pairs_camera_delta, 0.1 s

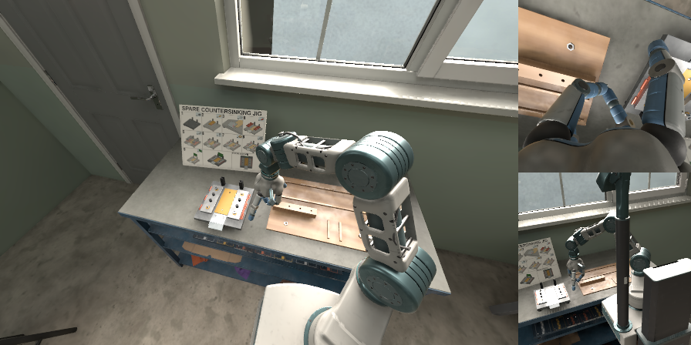R 36 113 766, 0 67 74, -74 -50 45, 0, tips 0 -6 156, 98 0 156, 0 7 157, -105 0 153. Base. Camera 727, 0 -67 -74

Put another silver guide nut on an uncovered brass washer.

position x=-49 y=-23 z=+15 rotation rx=+0.2 ry=-0.1 rz=+0.1 thumb thumb_x=+0 thumb_y=+22 thumb_z=-15 index index_x=+0 index_y=+0 index_z=+0 middle middle_x=+0 middle_y=-33 middle_z=-25 ring ring_x=+1 ring_y=+0 ring_z=+0 | base forward=+0 left=+0 turn_left=+0.0
